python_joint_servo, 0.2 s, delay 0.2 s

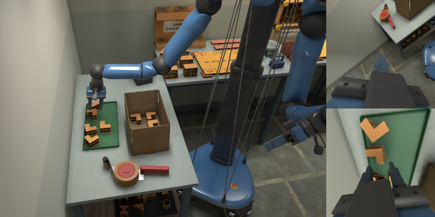R joints 56 27 68 1 -84 83, 396 -669 93, 11 -13 -98, -65 74 -17, 45. L joints 19 12 122 54 -112 -93, 506 189 337, 36 -67 -65, -85 5 -52, 0. Torso joints 789. Base. Camera 1234 98 1048, -69 -30 -66, -43 90 3
right.servo_j([0.971, 0.464, 1.183, 0.021, -1.474, 1.447])
right.gripper.move(0.045)
left.servo_j([0.340, 0.217, 2.127, 0.945, -1.953, -1.623])
left.gripper.move(0.000)
torso.move(0.789)
base.move(0.000, 0.000, 0.000)

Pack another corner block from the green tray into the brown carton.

right.servo_j([0.960, 0.515, 0.935, 0.012, -1.278, 1.501])
left.servo_j([0.341, 0.216, 2.128, 0.946, -1.954, -1.623])
